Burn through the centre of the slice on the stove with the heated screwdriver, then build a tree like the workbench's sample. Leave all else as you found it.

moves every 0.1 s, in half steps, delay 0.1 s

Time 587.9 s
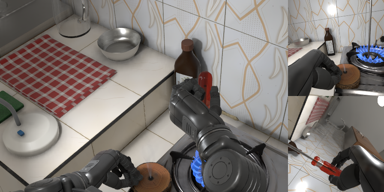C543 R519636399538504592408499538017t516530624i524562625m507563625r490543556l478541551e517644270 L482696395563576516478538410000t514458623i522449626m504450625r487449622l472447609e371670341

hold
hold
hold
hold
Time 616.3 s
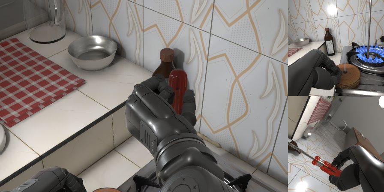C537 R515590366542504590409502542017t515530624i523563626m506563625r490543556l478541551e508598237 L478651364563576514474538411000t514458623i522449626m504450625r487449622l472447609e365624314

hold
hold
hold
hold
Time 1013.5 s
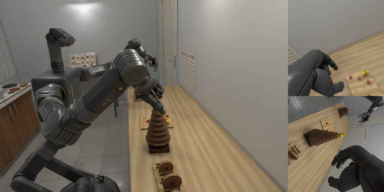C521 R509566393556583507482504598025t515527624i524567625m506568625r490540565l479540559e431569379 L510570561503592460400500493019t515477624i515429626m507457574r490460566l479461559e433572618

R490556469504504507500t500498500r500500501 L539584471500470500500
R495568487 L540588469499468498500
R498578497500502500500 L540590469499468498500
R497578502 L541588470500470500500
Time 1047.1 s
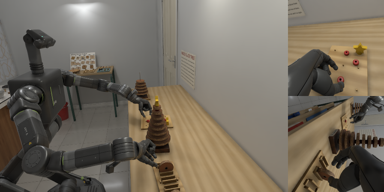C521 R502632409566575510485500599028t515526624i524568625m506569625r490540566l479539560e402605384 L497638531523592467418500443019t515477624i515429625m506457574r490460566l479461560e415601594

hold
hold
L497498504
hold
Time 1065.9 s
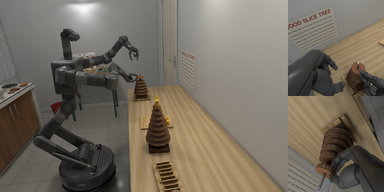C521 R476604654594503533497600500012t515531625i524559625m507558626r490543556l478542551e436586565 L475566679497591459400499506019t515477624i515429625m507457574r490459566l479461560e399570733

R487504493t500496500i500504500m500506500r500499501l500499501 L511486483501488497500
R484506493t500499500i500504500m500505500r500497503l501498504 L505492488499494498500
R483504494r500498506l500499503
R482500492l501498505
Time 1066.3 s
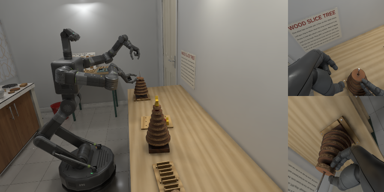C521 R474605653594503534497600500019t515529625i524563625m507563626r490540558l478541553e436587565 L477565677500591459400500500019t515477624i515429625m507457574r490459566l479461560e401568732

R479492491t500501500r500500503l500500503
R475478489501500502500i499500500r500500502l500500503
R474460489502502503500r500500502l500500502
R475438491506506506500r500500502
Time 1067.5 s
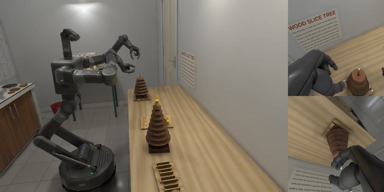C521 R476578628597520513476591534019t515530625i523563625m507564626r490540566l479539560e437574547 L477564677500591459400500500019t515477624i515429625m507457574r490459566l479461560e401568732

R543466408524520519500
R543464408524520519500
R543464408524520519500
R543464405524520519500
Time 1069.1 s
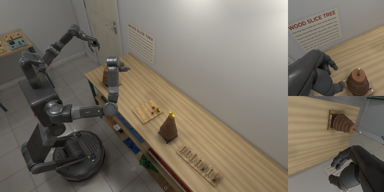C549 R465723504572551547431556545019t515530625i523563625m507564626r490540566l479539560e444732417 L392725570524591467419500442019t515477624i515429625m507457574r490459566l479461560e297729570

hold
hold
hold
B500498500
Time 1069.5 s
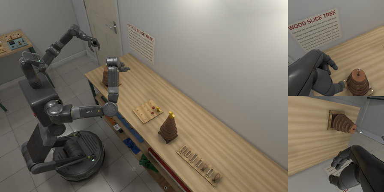C549 R465723505572551547431557545019t515530625i523563625m507564626r490540566l479539560e443732417 L392725570524591467419500442019t515477624i515429625m507457574r490459566l479461560e297729570

B502493500
B504486500
B507478500
B508470500
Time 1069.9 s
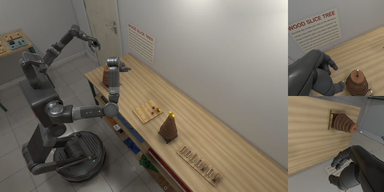C549 R467723503572551547431557545019t515530625i523563625m507564626r490540566l479539560e446732416 L395725568524591467419500442019t515477624i515429625m507457574r490459566l479461560e300729569

B510463500
B512456499
B514451499
B515446499
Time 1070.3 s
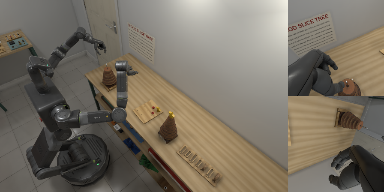C549 R483723493572551547431557545019t515530625i523563625m507564626r490540566l479539560e459733407 L410725558524591467419500442019t515477624i515429625m507457574r490459566l479461560e313729560

B517442500
B518437500
B518434500
B519432499
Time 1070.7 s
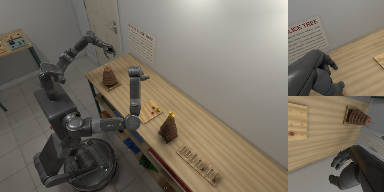C549 R508723476572551547431557545019t515530625i523563625m507564626r490540566l479539560e486732389 L435725542524591467419500442019t515477624i515429625m507457574r490459566l479461560e341729542

B520430499
B520429499
B519430499
B519431499
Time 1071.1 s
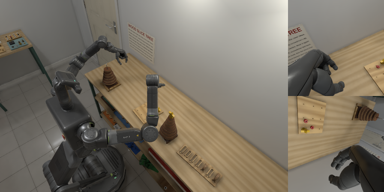C549 R534723458573551546431556546019t515530625i523563625m507564626r490540566l479539560e512732371 L462725524524591467418500442019t515477624i515429625m507457574r490459566l479461560e367729525

B519433499
B518436500
B517440500
B516443500
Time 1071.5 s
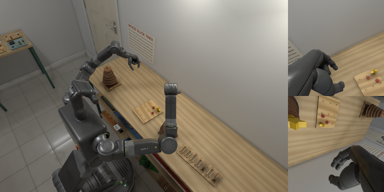C549 R555723444573551546431556546019t515530625i523563625m507564626r490540566l479539560e530732359 L483725510524591467418500442019t515477624i515429625m507457574r490459566l479461560e385729513

B514448499
B513454499
B511461499
B509468500
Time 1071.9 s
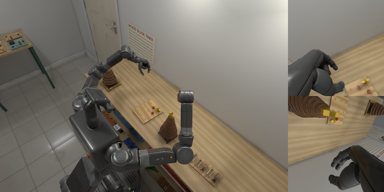C549 R574723431573551546431556546019t515530625i523563625m507564626r490540566l479539560e549732345 L502725497523591467418500443019t515477624i515429625m507457574r490459566l479461560e405729500

B507475500
B505482500
B503490500
hold
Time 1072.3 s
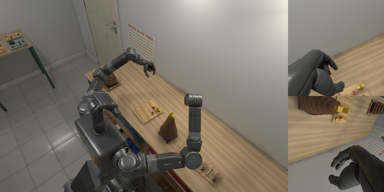C549 R583723425573551546431556546019t515530625i523563625m507564626r490540566l479539560e560732338 L510725491523591467418500443019t515477624i515429625m507457574r490459566l479461560e415729493

hold
hold
hold
hold
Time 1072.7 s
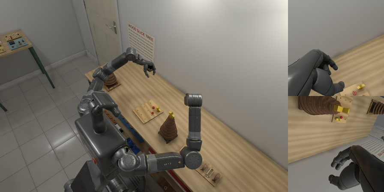C549 R582723426573551546431557546019t515530625i523563625m507564626r490540566l479539560e560732338 L509725492524591467418500443019t515477624i515429625m507457574r490459566l479461560e415729493

R507508475502502504500t500499500i500501500m500501500
R514518453501504508500t500495500i500505500m500505500
R520526432503506512500
R522532420504506517500
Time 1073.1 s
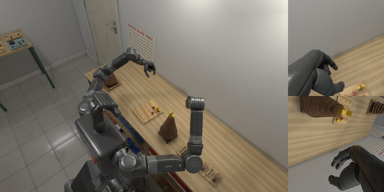C549 R584726420572553545430554547024t515527625i523566625m507567626r490540566l479539560e560734334 L510725492524591467418500443019t515477624i515429625m507457574r490459566l479461560e415729493

R524536412504508519500
R527540409502508518500
R529540407502508518500
R529540407504508519500
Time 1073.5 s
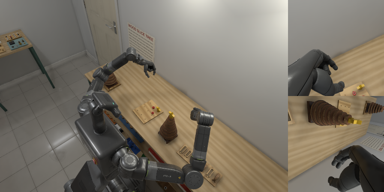C549 R589734401567561543427543553028t515525625i523568625m507569626r490540566l479539560e560741318 L510725491524591467418500443019t515477624i515429625m507457574r490459566l479461560e415729493

R527538411504508519500
R525540408502508518500
R527540409502508518500
R527540407502510520500 L498502498
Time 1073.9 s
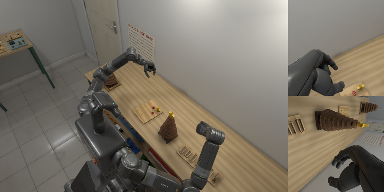C549 R595743381560569541425531558028t515525625i523568625m507569626r490540566l479539560e555745300 L510725491524591467418500443019t515477624i515429625m507457574r490459566l479461560e415729493

R527538409504510519500 L501524494500506500500
R527540409504508519500 L505550491500514500500
R527540409502508518500e469486442 L510576485500520500500
R527540411502508518500e470482448 L512590481500522500500
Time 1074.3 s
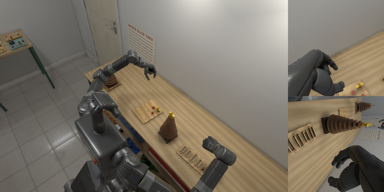C549 R602754359551577539425518564028t515525625i523568625m507569626r490540566l479539560e547744282 L511735489521591465413500450019t515477624i515429625m507457574r490459566l479461560e414734493

R527538411502508518500e475482459 L513600479500524500500
R527540411502508518500e481484470 L513604479500526500500
R526540414502508516500 L514604480500526500500
R524544420502508516500 L514606480500526500500
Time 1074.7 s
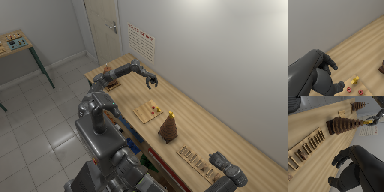C549 R608763340543582538427506569028t515525625i523568625m507569626r490540566l479539560e542741275 L514757485513592462406500467019t515477624i515429625m507457574r490459566l479461560e413745491

R518552436500506514500 L512604481500522500500
R512558453501504510500 L510600485500518500500
R505566472 L505592491500514500500
R501570488500502502500 L501588494500508500500
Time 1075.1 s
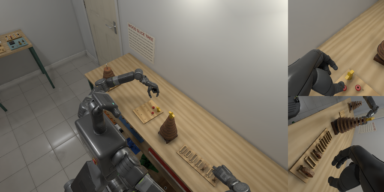C549 R611776330538584538429500571028t515525625i523568625m507569626r490540566l479539560e541743274 L517778481507592460402499481019t515477624i515429625m507457574r490459566l479461560e414755489

R498570496 L498582498e491530491
R498564500 L498576500e491526491
R496556502 L498562500500500498500e493522491
R498544502 L498546500
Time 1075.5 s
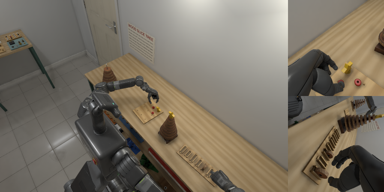C549 R611789329537585538430499571028t515525625i523568625m507569626r490540566l479539560e540746274 L517793481507592460402499482019t515477624i515429625m507457574r490459566l479461560e413760487

R496526500 L496528500
hold
hold
R498496500 L498496502500500500500
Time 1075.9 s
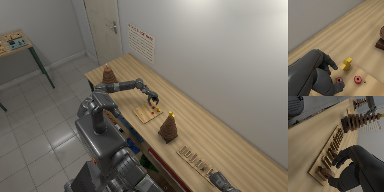C549 R611794329538585538430500571028t515525625i523568625m507569626r490540566l479539560e540748274 L517798481507592460402500482019t515477624i515429625m507457574r490459566l479461560e412763486

hold
R500498502
R503508512
R508516521
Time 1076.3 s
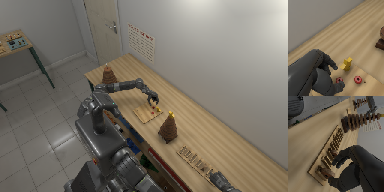C549 R611794329538585537430500571028t515525625i523568625m507569626r490540566l479539560e540749275 L517798481507592460402500482019t515477624i515429625m507457574r490459566l479461560e413762486

R506512517
hold
hold
hold
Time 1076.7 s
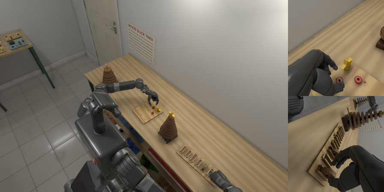C549 R612797332537585537430500571028t515525625i523568625m507569626r490540566l479539560e541751278 L517798481507592460402500482019t515477624i515429625m507457574r490459566l479461560e413762486

hold
hold
R498496502
hold
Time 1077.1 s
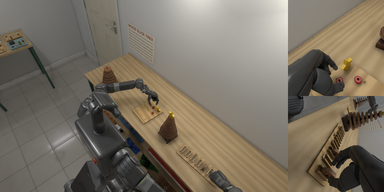C549 R612796332538585537430500571028t515525625i523568625m507569626r490540566l479539560e541751277 L517798481507592460402500482019t515477624i515429625m507457574r490459566l479461560e413762486

hold
hold
R499504506 L498510502500506500500
R503512512 L498522504500510500500
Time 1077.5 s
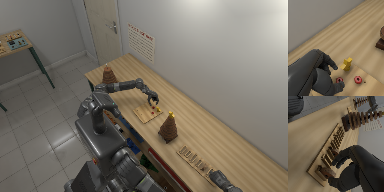C549 R612797332538585537430500571028t515525625i523568625m507569626r490540566l479539560e541752278 L517799481507592460401500483019t515477624i515429625m507457574r490459566l479461560e413763486

R506516515498500498500 L500530504498512500500
R507514511 L500532504498512500500
R505512509 L498530502500510500500
R504510504500500500500 L498526502
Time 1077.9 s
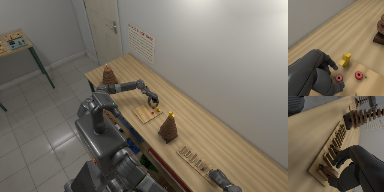C549 R614800335538585537430501571028t515525625i523568625m507569626r490540566l479539560e542754280 L517805482503591459400499491019t515477624i515429625m507457574r490459566l479461560e415765485

R500504502 L498518502500502498500
Rt500505500i500498500m500496500 L498514500t500498500i500502500
R498498502t500507500i500495500m500494500 L498508500t499493500i500508500
Rt500507500m500494500 Lt499499500i500501500
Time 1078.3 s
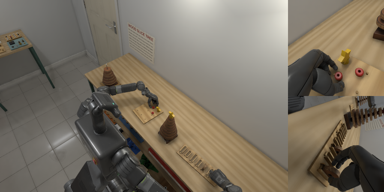C549 R614802335538585537430500571025t515527625i523567625m507567626r490540566l479539560e543755282 L517809482503591459400500493018t516477624i515430625m507457574r490459566l479461560e416767484

Rt500506500i500495500m500494500 Lt500494499i501505499m500500499r500500499l500500498
Rt500505500i500495500m500494500 L498502500t500491498i501506498m500500497r500500497l500500497
Rt500505500i500495500m500494500
Rt500501499i500495500m500498499 Lm500500497r500500497l501500497
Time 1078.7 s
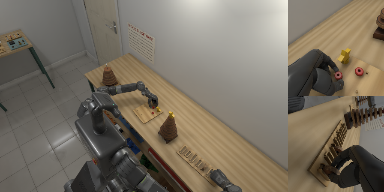C549 R614802335538585537430500571011t515534625i523561625m507560626r490540566l479539560e543755282 L517809482503591459400500492009t516471624i516437624m507457572r490459564l479461558e416767484

R498498500t500503499i500499500m499498499 Li500502500m500500497r500500497
Rt501509497i500498499m499495498r500500499l500500499 Lm500500497l500499498
Rt501516495i499495498m499493497r500500497l501500497 Lm500500497r500500497l500500498
Rt502519494i499493497m500491496 Li500503500m500500497l500499498
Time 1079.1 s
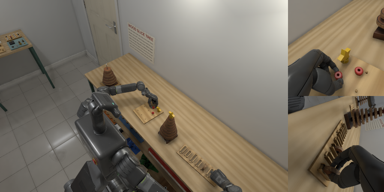C549 R615802335538585537430500571009t515535624i524559625m506558626r490540565l479539559e543755282 L517809482503591459400500492008t516470623i516437624m507457568r491460560l479460555e416767484

Rt502517494r500500497l501501497 Lm500500497r499499498l500499498
Rr500500497l501500497 Lt499496500i500504499m500499498
R498496500l501500498 Lm500499498l500499499
R498490500r500500497l500500498 L498494502t500495500i501505499r500499499
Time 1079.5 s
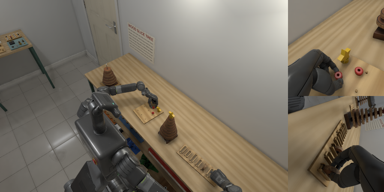C549 R615802335538585537430500571008t515536624i524559625m507558626r490540561l479539555e543755282 L517809482503591459400500492008t516470624i516437625m507456565r490459558l478459553e416767484

R498480502 L498486502
R498464502t501516495r500501497l500500498 L498470500t500496499i501504499
R498450500e503476492 L496456500t500498499i500502499m500500502r500500501l500500501
R496430500l500501498 L496438502l500501501
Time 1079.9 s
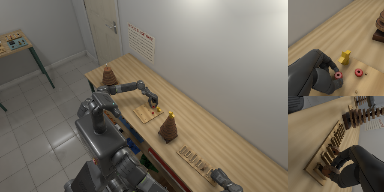C549 R615797336538585537430501571008t515536624i524559625m507558626r490540558l479539553e543754281 L517805482503591459400500493008t516470624i516437625m507456564r490458558l478459552e416766484

R496414500 L498422502m500500503r500500502l501501502
R496402502t501516494r499501499 L498408500
R498392502 L498398500
R498390500r500501499l500501499 L498396504500496500500e506452517
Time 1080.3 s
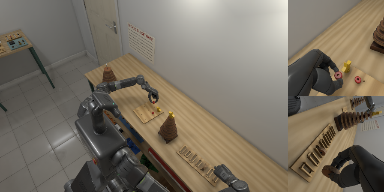C549 R615776336538585537430501571008t515536624i524559625m507558626r490541557l478540552e545746280 L517786482503591460400500492008t516470624i516437624m507456567r490458560l479460554e416758487

R498388500 L497396510500492500500
R496386502 L494394513500488500500
R496390502i498492498r500502499l500501500 L494398517498486500500
R496388502 L493396521498482500500
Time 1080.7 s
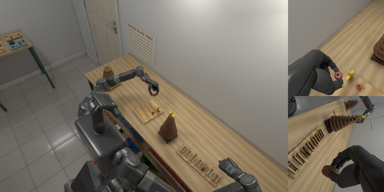C549 R614756336538585537430501571008t515536624i524559625m507558626r490542556l478541551e548742283 L517767484506591460401500486008t516470624i516437624m507456567r490458560l479460554e417751490

R496390502 L493398523500480500500
R493396507500498498500e522446533 L491398523500480500500
R488404513499496494500e514444522 L491396523500480500500
R479424526497494488500e505458507 L493398521500480500500
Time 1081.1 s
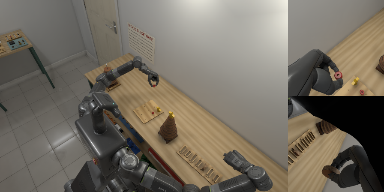C549 R614734337538585537429501570008t515536624i523559626m507558626r490543556l478542551e553734291 L516745489512591461404500472008t516470624i516437624m507456567r490458560l479460554e418741492

R471448543496490479500 L493404521500480500500
R461472560495486473500 L494420517500484500500
R451486571496482469500 L494434515500486500500
R449494575496480467500 L495464509
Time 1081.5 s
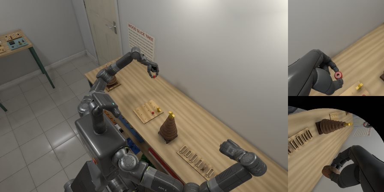C549 R608725347548579538425515564008t515536624i523559626m507558626r490543556l478542551e553729292 L515727493516591462409500459008t516470624i516437624m507456567r490458560l479460554e422730492

R449496575496480467500 L496486504e498486500
R449496577494480467500
R449496577494480467500
R451496575494480469500
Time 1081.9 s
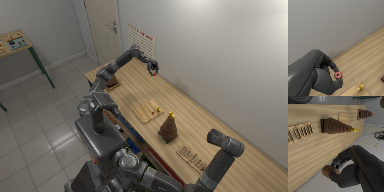C549 R598724363560568542423537552008t515536624i523559626m507558626r490543556l478542551e553732291 L515724494517591463410500457008t516470624i516437624m507456567r490458560l479460554e422727492

R451496573496480469500
R451496575496480467500e511500525
R449496575494480467500
R449496575494480467500
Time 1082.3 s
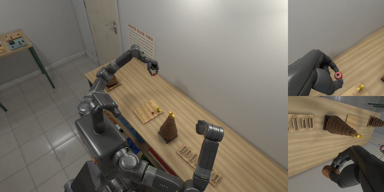C549 R589723379568554549427557539008t515536624i523559626m507558626r490543556l478542551e555733296 L515724494517591463410500457008t516470624i516437624m507456567r490458560l479460554e422727492

R451494573496480467500
R453498573494482467500
R453498571494482467500
R451496573494480467500
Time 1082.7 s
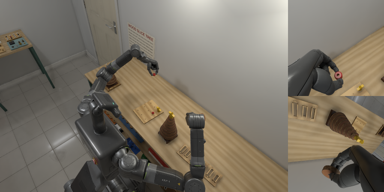C549 R578722397573538557441576525008t515536624i523559626m507558626r490543556l478542551e559732309 L515724494517591463410500457008t516470624i516437624m507456567r490458560l479460554e422727492

R451496573494480467500
R453496571496480467500
R453498571496480467500
R455498571494480467500
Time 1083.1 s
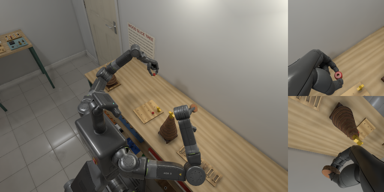C549 R570721411572525565456588515008t515536624i523559626m507558626r490543556l478542551e561731319 L515724494517591463410500457008t516470624i516437624m507456567r490458560l479460554e422727492

R455496573494482467500
R455496573494482467500
R453496571494480467500t500515495i499492497
R456496569494480469500
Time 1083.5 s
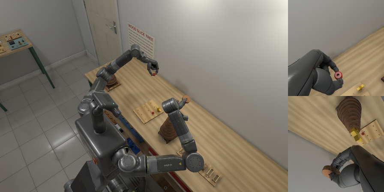C549 R560721427567511574477597506008t515536624i523559626m507558626r490543556l478542551e561729333 L515724494517591463410500457008t516470624i516437624m507456567r490458560l479460554e422727492

R460496566495482471500
R465496556497484473500
R471498543496488479500
R483498522497492488500
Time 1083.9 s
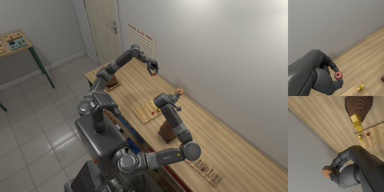C549 R552720441558501581497600501008t515535624i524558625m507558626r490543556l478542551e559727345 L515724494517591463410500457008t516470624i516437624m507456567r490458560l479460554e422727492

R493498505
hold
hold
Lt501497500r500501501
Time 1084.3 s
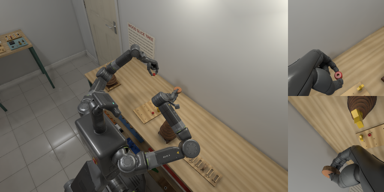C549 R551720443556500583500600500008t515535624i524558625m507558626r490543556l478542551e558726348 L515724494517591463410500457008t516470624i516437624m507456567r490458560l479460554e422727492

hold
R500498496
R503498494
hold
